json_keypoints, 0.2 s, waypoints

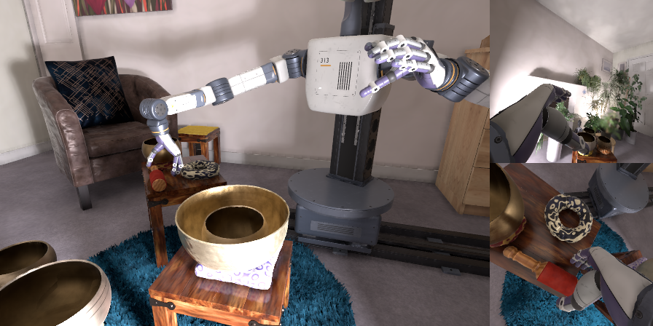R 641 -400 420, 38 -26 -89, -81 37 -45, 78, tips 15 1 124, 21 94 125, 4 94 125, -13 95 122, -27 87 110. L 570 285 764, 63 -70 -33, -67 -28 -68, 96, tips 15 12 123, 21 -106 124, 4 -106 125, -13 -107 122, -28 -104 102. Base. Camera 1132 498 781, -68 -65 -33, -69 72 -1
{"right": {"points": [595.9, -368.0, 526.9, 680.8, -417.7, 442.5, 601.4, -381.9, 398.2], "thumb": [15.2, 1.3, 124.2], "index": [20.9, 94.3, 125.3], "middle": [3.9, 93.6, 125.1], "ring": [-12.8, 95.1, 121.8], "little": [-26.8, 87.3, 109.7]}, "left": {"points": [494.5, 369.4, 803.6, 531.1, 268.5, 724.5, 609.1, 301.4, 803.8], "thumb": [15.0, 12.0, 123.1], "index": [21.1, -105.6, 124.2], "middle": [4.0, -106.2, 125.3], "ring": [-12.5, -106.9, 121.5], "little": [-28.1, -104.4, 102.2]}, "base": [0.0, 0.0, 0.000]}

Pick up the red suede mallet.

{"right": {"points": [604.5, -372.6, 496.8, 685.2, -420.2, 410.2, 614.6, -388.6, 370.6], "thumb": [15.2, 7.4, 124.2], "index": [20.9, 89.2, 125.1], "middle": [3.9, 88.5, 125.1], "ring": [-12.7, 91.0, 121.8], "little": [-27.5, 86.0, 109.3]}, "left": {"points": [494.5, 369.4, 803.6, 531.1, 268.4, 724.6, 609.1, 301.4, 803.8]}, "base": [-0.1, 0.1, 0.000]}
